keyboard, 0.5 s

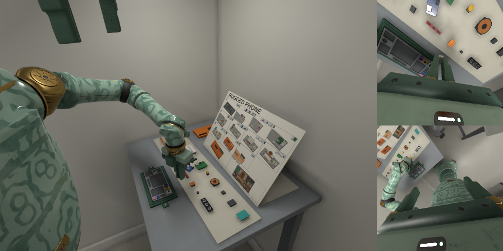R -120 6 277, 0 100 0, -5 0 -100, 110. L -76 528 545, 1 100 0, 79 0 -62, 9. Base. Camera 603, -4 50 87, 100 8 0

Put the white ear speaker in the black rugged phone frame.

L> a55 f19 s31 e20 x2
